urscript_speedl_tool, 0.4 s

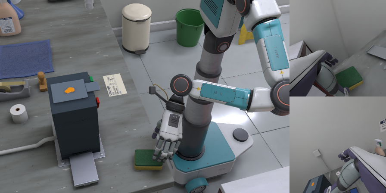R -134 549 1079, -13 43 -89, -99 -4 12, 93, tips 15 -10 122, 21 103 119, 4 105 123, -13 105 119, -28 101 98. L 84 916 651, -33 94 -11, -2 10 99, 82, tips 15 1 122, 21 -96 121, 4 -97 123, -12 -97 120, -28 -96 102. Camera 1004, 4 72 69, 100 -5 0

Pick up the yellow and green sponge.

speedl(in_tool([0.000, 0.000, 0.000, 0.00, 0.00, 0.00]), a=5) # right
rq_move(0) # right
set_thumb([0.000, 0.000, 0.000]) # right
set_index([0.000, 0.000, 0.000]) # right
set_middle([0.000, 0.000, 0.000]) # right
set_ring([0.000, 0.000, 0.000]) # right
set_little([0.000, 0.000, 0.000]) # right
speedl(in_tool([0.000, 0.007, 0.081, -0.01, 0.00, 0.02]), a=5) # left
rq_move(31) # left
set_thumb([0.000, 0.000, 0.000]) # left
set_index([0.000, 0.000, 0.000]) # left
set_middle([0.000, 0.000, 0.000]) # left
set_ring([0.000, 0.000, 0.000]) # left
set_little([0.000, 0.000, 0.000]) # left
